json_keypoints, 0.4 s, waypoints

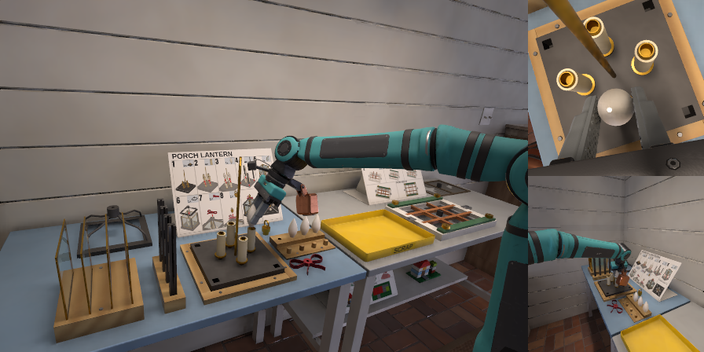R 694 177 151, 20 45 -87, 92 -38 1, 31. Base. Camera 78 728 555, 69 -65 -31, -67 -74 7
{"arm": {"points": [670.5, 123.0, 255.4, 670.9, 186.8, 150.6, 717.8, 167.2, 151.2]}, "base": [0.0, 0.0, 0.000]}

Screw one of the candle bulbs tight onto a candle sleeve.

{"arm": {"points": [658.1, 128.5, 255.2, 668.5, 193.9, 150.6, 717.8, 158.5, 150.9]}, "base": [0.1, 0.0, 0.000]}
